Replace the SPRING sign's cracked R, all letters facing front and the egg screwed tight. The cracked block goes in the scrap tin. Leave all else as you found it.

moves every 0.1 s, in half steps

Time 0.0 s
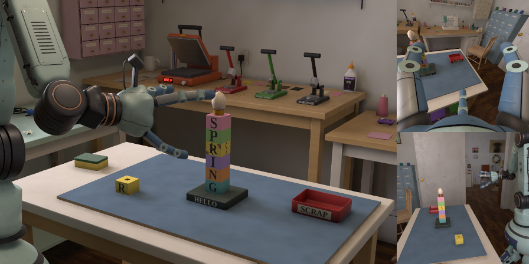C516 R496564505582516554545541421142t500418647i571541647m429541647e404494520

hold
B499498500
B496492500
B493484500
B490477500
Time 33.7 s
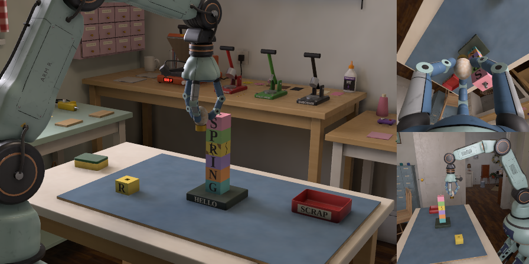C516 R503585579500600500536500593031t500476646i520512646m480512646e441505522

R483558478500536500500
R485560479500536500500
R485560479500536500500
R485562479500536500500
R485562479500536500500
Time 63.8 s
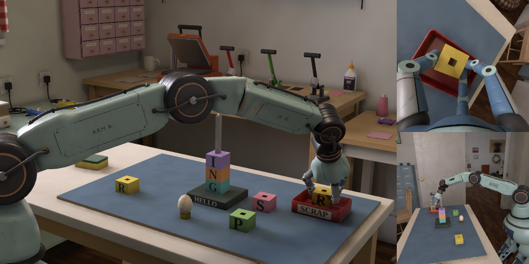C516 R589636576523586545588501453035t500446648i510506648m490506648e494560521

R497530498
R498514499500500500500
R498504499
hold
hold
Rt500491499i503502500m497501500
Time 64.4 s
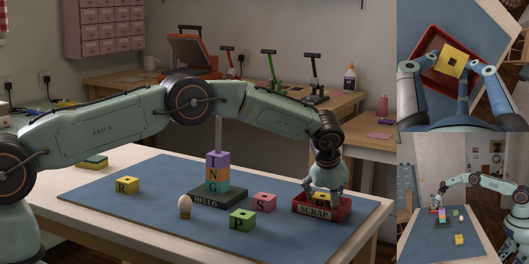C516 R589638576523586545588501453034t500446648i510505648m491506648e495561521

hold
Rt500491499
Rt500493499m497502500
Rt500497500
Rt500500501i501501499
Rt500502500m499501499
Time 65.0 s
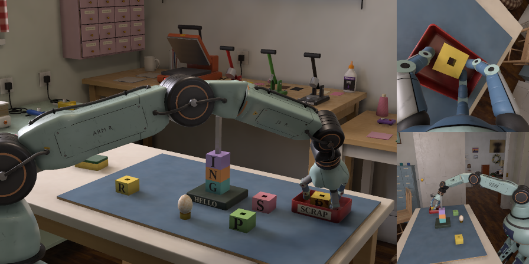C516 R589639575523586545588501453047t500435647i513507647m487508647e495562521

Rt500502500
hold
Rt500501500
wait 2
R503492499
R504480498
R503460499
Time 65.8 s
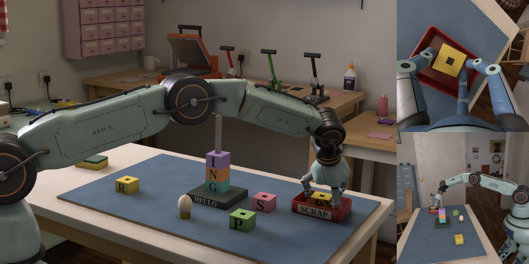C516 R589636575523587545588501453047t500437647i513508647m487508646e495561521

R498442499
R480430494498504503500
R457428489497510508500
R428448483498516511500
R406476476498520511500
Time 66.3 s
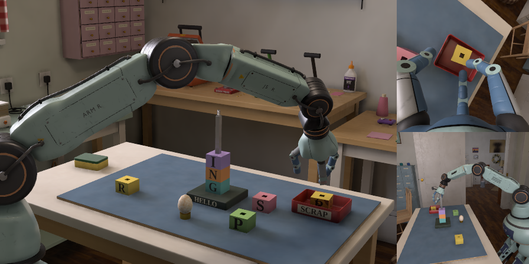C516 R577620572522588542583505445047t500437647i513508647m487508646e487542520

R396488477497522508500
R393490482496522507500
R391492485497518505500
R392496491497516501500
R393498493497514501500
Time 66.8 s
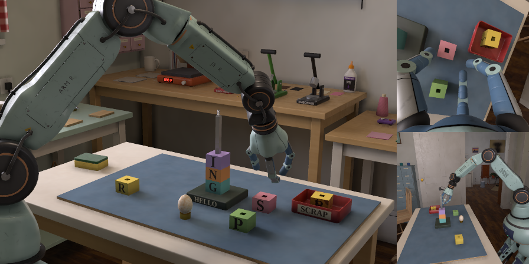C516 R548618568527589536572506430047t500437647i513508647m487508646e465517519

R390498498498512499500
R392500502499510497500
R393500508500506496500
R394502513500504496500
R395504516502502494500
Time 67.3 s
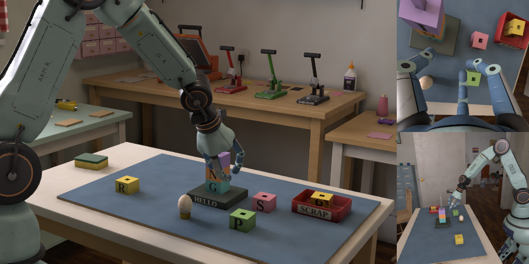C516 R518617570534587535566504425047t500437647i513508647m487508646e444504516

R396506522503498492500
R396508526503496492500
R400510531504494493500
R402510535504492493500
R404512539505490492500
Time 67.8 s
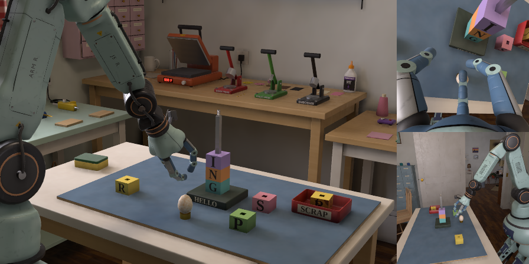C516 R490620579540583539570500429047t500437647i513508647m487508646e431500515

R403512545507488493500
R405514549509488494500
R407514552510486492500
R410516556510486492500
R413516558512486493500
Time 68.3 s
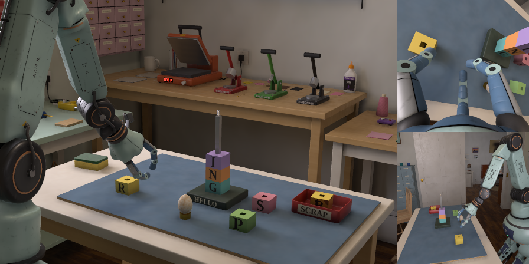C516 R465624593541576550578499437047t500437647i513508647m487508646e426500520

R423516553510488495500
R443514542508490495500
R468508525507494497500
R490502508503498499500
hold
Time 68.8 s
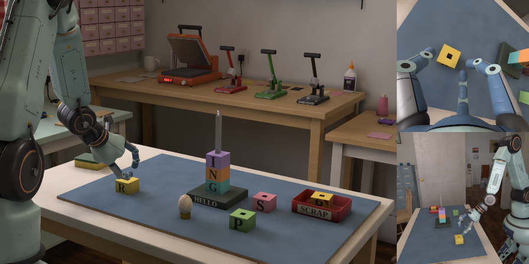C516 R454627601541572556581500442047t500437647i513508647m487508646e424503528

hold
R501522506
R503544514
R504554517
R505550515
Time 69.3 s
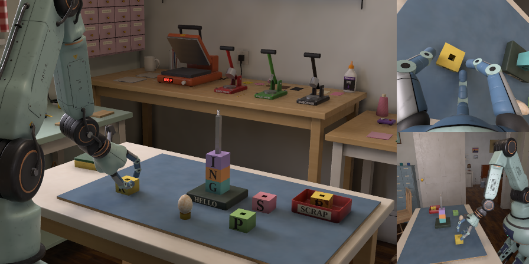C516 R455636604540572556581500442047t500437647i513508647m487508646e426508537

R507536512
R509522513
R507510507
hold
R500500500
hold
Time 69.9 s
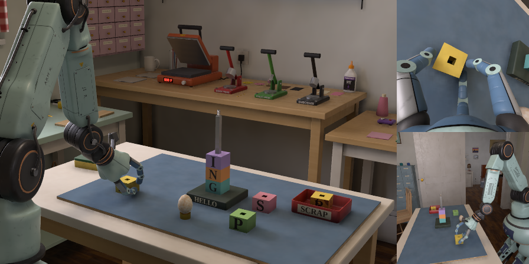C516 R456640606540572556581500442047t500437647i513508647m487508646e428513543

hold
hold
Rt500510500i497498499m502498500
hold
Rt500510500m502498500
Rt500510500i498499500m502499500
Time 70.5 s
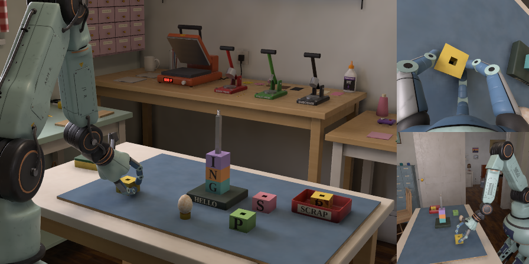C516 R456640606540572556581500442038t500446647i511507647m488507647e428513543

Rt500510499i498498500m503498500
Rm502498500
Ri498496500m502496500
Ri498494499m502493498
Rt500507500i497493497m503493497
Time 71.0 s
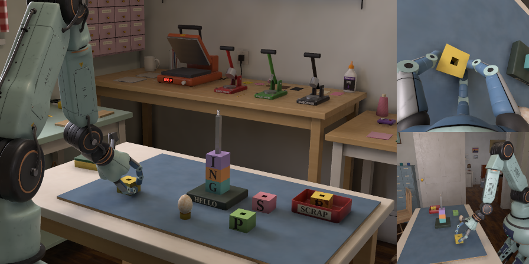C516 R456640606540572556581500442037t500448646i511508648m489508648e428513543

Ri498493498m502493498
hold
hold
R500474500
R500450500
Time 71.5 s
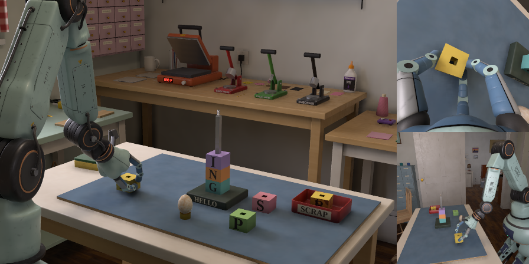C516 R456636606540572557581500442037t500447647i511506648m489507648e427511541

R498442499
R498448499
R500468500
hold
hold
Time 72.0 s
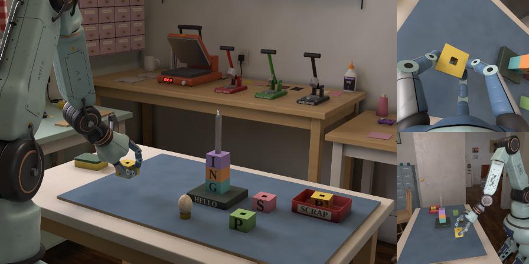C516 R456627606540572557581500442037t500447647i511506648m489507648e425505531

hold
R521472497503502502500
R542442494505502503500
R555426488505502503500
R562420488505504503500
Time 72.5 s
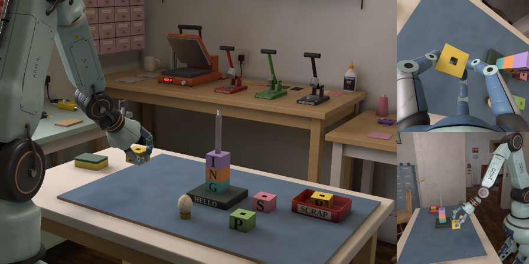C516 R466615604540571558580504441037t500447647i511506648m489507648e425501521

R567418488503504502500
R570422487504504500500
R572422487
R573426485
R578428486
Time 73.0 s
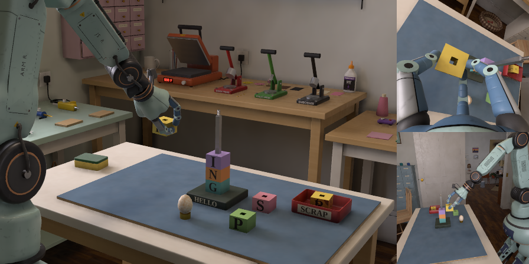C516 R483595600540570559579506439037t500447647i511506648m489507648e422496507

R581432485499502497500
R583438484
R589440483497502498500
R590446482495500497500
R589456483495500497500
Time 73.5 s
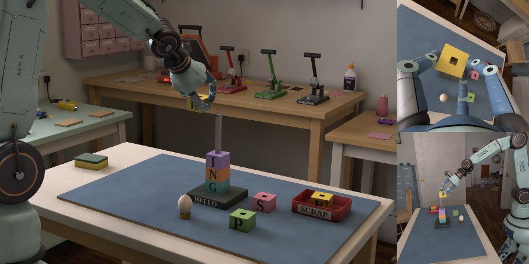C516 R509576595542571557579503439037t500447647i511506648m489507648e424496506

R577478487496500500500
R557500489496500500500
R530506493
hold
hold
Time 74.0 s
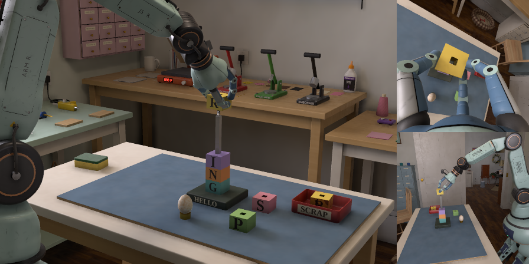C516 R519575593542572555579501439037t500447647i511506648m489507648e430498509

hold
hold
hold
R499504502
R499510502499498497500
R500518500
